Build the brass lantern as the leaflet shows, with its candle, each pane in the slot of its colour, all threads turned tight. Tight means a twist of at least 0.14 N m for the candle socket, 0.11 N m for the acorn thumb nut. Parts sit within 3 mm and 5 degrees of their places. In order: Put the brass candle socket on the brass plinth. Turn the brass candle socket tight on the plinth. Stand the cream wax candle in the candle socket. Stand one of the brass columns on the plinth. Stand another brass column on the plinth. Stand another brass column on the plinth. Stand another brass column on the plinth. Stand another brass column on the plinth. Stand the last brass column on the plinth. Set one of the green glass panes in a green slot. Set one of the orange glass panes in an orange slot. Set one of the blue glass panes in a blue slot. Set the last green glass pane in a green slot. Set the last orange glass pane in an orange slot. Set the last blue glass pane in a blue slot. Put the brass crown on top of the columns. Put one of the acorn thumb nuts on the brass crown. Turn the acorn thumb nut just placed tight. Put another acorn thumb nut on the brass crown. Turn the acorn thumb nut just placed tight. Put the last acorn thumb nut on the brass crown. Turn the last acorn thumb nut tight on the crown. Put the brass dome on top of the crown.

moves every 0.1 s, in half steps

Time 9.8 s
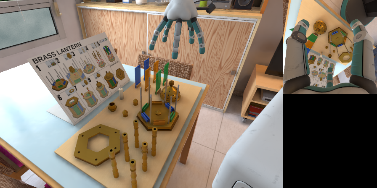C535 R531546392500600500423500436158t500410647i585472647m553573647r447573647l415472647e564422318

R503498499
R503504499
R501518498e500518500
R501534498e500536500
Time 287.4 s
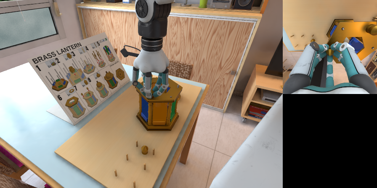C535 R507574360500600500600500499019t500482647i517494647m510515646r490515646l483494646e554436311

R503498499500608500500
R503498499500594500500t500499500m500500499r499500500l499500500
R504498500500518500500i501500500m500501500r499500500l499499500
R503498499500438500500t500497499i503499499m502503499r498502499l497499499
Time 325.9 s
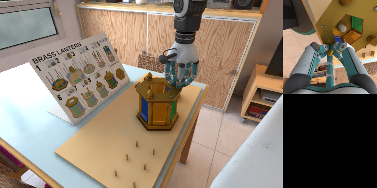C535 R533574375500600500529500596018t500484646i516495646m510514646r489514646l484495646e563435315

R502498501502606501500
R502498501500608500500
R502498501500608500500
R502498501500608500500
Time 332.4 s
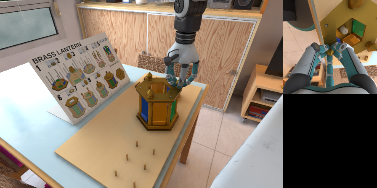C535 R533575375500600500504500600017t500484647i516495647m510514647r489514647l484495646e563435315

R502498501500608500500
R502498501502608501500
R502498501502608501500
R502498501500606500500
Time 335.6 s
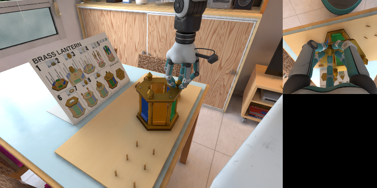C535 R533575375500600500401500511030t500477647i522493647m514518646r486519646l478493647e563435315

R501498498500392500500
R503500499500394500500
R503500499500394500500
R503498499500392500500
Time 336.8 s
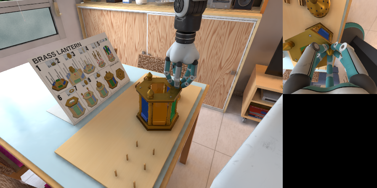C535 R533574375500600500524500403021t500482647i517495648m511515647r489515647l483494648e563435315

R503500499500516500500t500510495i488503493m493490493r507492494l512504492
R503498499500558500500t500513493i484505491m491487491r509488491l516506490
R503498499500594500500t500512494l516505491
R501498498500606500500
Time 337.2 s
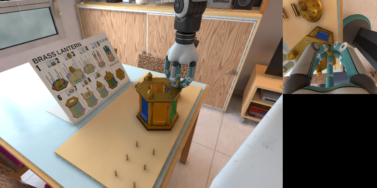C535 R533575375500600500486500401018t500484646i516495646m510514646r490514646l484495646e563435315

R501496498500608500500m491488492
R501496498500610500500
R501498498500610500500
R501498498500608500500
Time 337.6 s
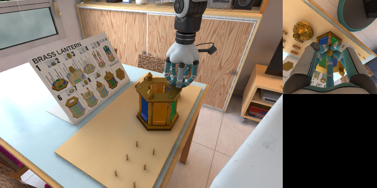C535 R533575375500600500419500442018t500484646i516495646m511514646r490514646l484495646e563435315

R501496498500608500500
R501496498500608500500
R501498498500608500500
R501498498500608500500
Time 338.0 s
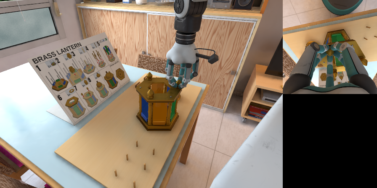C535 R534575375500600500400500508018t500484647i516495646m510514646r490514646l484495646e563435315

R500496500500608500500
R500496500500610500500
R500498500502610501500
R502498501502608501500r507488493l516504492
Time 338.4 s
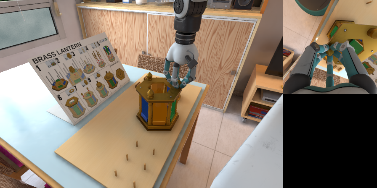C535 R533575375500600500437500578018t500484647i516494646m510514646r490514646l484495646e563435315

R502496501500608500500
R502496501499608502500
R502498501502608501500
R502498501502610501500
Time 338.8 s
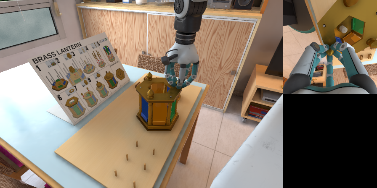C535 R533575375500600500522500598018t500484647i516494646m510514646r490514646l484495647e563435315

R502498501500610500500
R502498501500608500500
R502498501500608500500i486506492m490489493r507488492l516503491
R502498501502608501500
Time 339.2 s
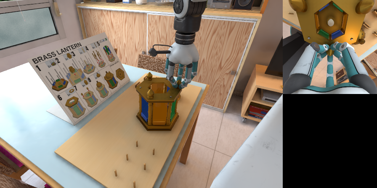C535 R533575375500600500586500552018t500484647i516494646m511513646r491515646l484496647e563435316

R502498501502604501500i486507492r505486492l516501491
R502498501502592501500
R503498499500580500500i488511492m486493492r502484492l518497491
R503498499500574500500i489513492m484494492r501484492l518495491
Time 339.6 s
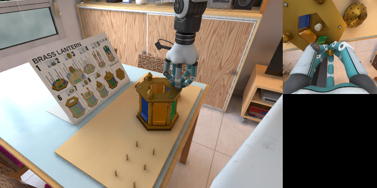C535 R533575375500600500599500486018t500484647i514490646m514511646r493516646l484499646e563435315

R503498499500574500500i490515492m483495492r500483492l518493491
R503496499500576500500i491516492m483496493l519491491
R503496499500564500500
R503496499500536500500i491517492m482497493r498482492
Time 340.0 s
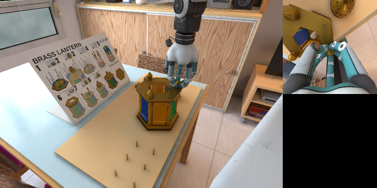C535 R533575375500600500580500440018t500484646i513491646m514510646r492516646l484495647e563435316

hold
R503498495500504500500t501510494i492512493r501480491l515506491
Rt501510494i491507494l513510491
Rt501511494i491504495l512511492
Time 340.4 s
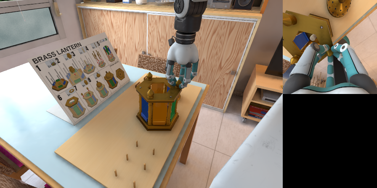C535 R534575376500600500576500435018t500485646i514499645m510513646r490517646l487488646e563435316

R501498498500500500500t501510494l512512492
Rt501510495i491503496l512514492
hold
Rt501510494i491501495l511516491
R501498498t501510495l511517491
Rt501509495i492500496m486494493l511518491
Rt501509495r503480490l511519491
Rt501509495i492499496l511520490
Rt501507496i494499497m491493494r505485492l510515492
Rt500503499i498500499m496498498r501493498l504505498
Rt500499500i501500500m500501500r500499500l500499500
Rr499500500
Rt500499500m500501500r499500500l499500500
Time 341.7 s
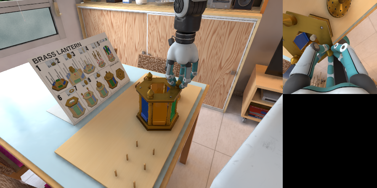C535 R533575376500600500576500435022t500483647i516498646m511514647r489519647l485488647e563435316

Ri500500499r499500500l499501500
Rt500498499i502499499m501502499r498502499l497501499
Rt500494499i506497500m502505499r496503499l493501499
Rt500494500i506496501m502505500l493503500
Ri504496501m502503500r498500500l496503500
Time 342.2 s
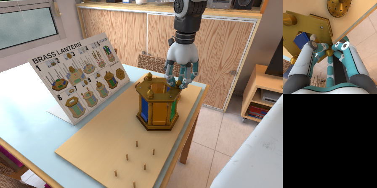C535 R533575376500600500576500435028t500480646i519497645m512517646r487521646l481489646e563435316

Rm501500501
Rr501497500l500502500
hold
hold
R502484496t500497500i503499501m501503500r498502500l497499500
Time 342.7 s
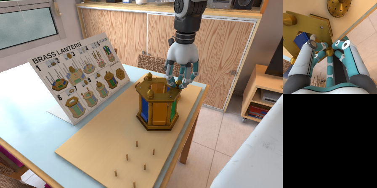C535 R533575376500600500576500435030t500477646i522493646m514518647r487519646l478493646e563435316

R503466495
R502438501m501502500
R501426514
R503454549500498500500
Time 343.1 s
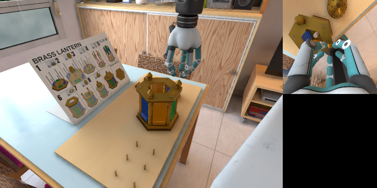C535 R533562378500600501576501435036t500474646i524493647m515521647r484521646l475492646e566433309

R505498583498496499500
R504532600498496499500
R504550600500496500500
R506558594502494501500
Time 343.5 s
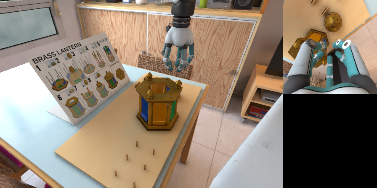C535 R534570399500600499578499438036t500474646i524493647m515521647r484521646l475492646e562439324

R505562587
R505570566502498501500
R502578542502498501500
R502566517
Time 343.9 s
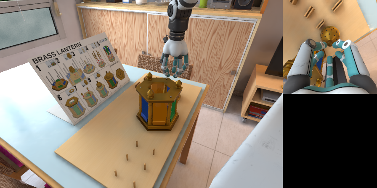C535 R534583411500600499579500439036t500474646i524493647m515521647r484521646l475492646e559450341

R501544503
R501520498
hold
hold
hold
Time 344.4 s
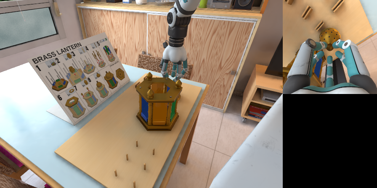C535 R535589412500600500580500439036t500474646i524493647m515521647r484521646l475492646e558453344

hold
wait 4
R500506496
R500514496
R502522496
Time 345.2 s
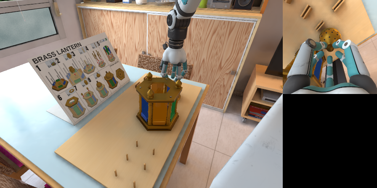C535 R534592411500600500580500439036t500474646i524493647m515521647r484521646l475492646e557454345

R503524499t500501500i498500500m499498500r501499500l501501500
R503520499t500505500i495501500m497496500r503496500l504502500
R501512498i495501500m497496500
Rt500505500i494502500m497495500r503496500l504501500
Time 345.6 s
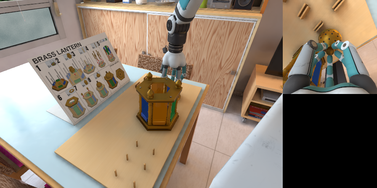C535 R534595411500600500580500439029t500478646i521493647m513518647r486519647l478493646e557456347

Rt500505500i494502500m497495500r503496500l505501500
Rt500505500i494502499m497495499r503496500
Rt500505500i499501499m499499499r503496500l505502500
Rt500499500r502498500l505502500
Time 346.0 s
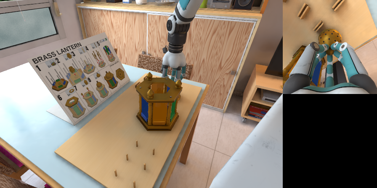C535 R534595411500600500580500439021t500482647i518494647m511516647r489515647l483494647e557456347

Rt500501499i497501499m498498499r501498499l501500499
Rt500507496i488504495m493490495r506492495l508502495
Rt500512494i482505491m489485491r509487491l513504492
R503496499t500512494i483506490r509487491l514505492
R501482498
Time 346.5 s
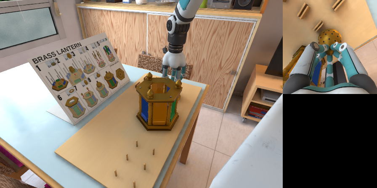C535 R535595411500600500580500439018t500483646i516495647m510514647r489514647l484494646e557456347

R501462498i484505491
R500428500t500512494i482505490m491485490r511486490l516506491
R501398498t500513493i480506488m489483488r512485489l518506489
R501378498t500515492i478507486m488481487r514483487l519507488
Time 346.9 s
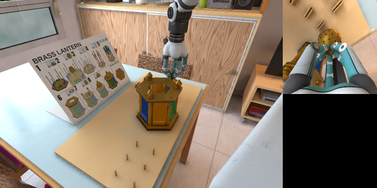C535 R534585411500600500580501439017t500484646i516495647m510514647r489514646l484494646e559450340

R501372498
R498372495
R492378482
R475406450
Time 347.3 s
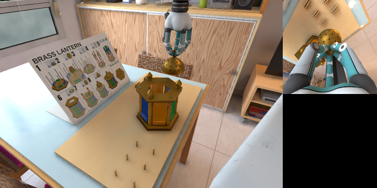C535 R534555409499600500580501439017t500484646i515495647m510514647r490514646l484495646e563440326

R457438415
R445470392
R442486389498502499500
R445496392
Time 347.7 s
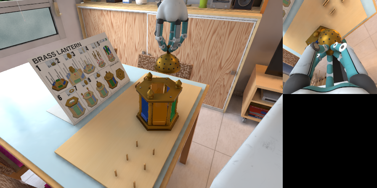C535 R523547389500600500579500439017t500484646i515495647m510514647r490514646l484495646e564433311

R451502402
R470516438
R490528476
R499524497
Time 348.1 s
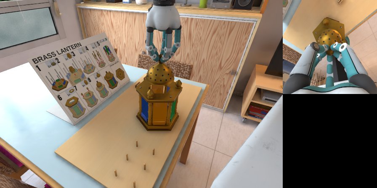C535 R516550375500600500579500439017t500484646i515495647m510514647r490514646l484495646e564432305

hold
hold
hold
Ri478506486m489481487
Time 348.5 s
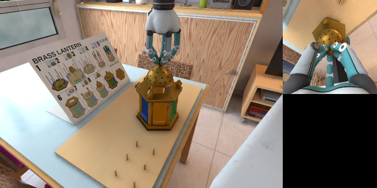C535 R516552375500600500579500439017t500484646i515495647m510514647r490514646l484495646e564432306

hold
hold
R504500502
R504504502
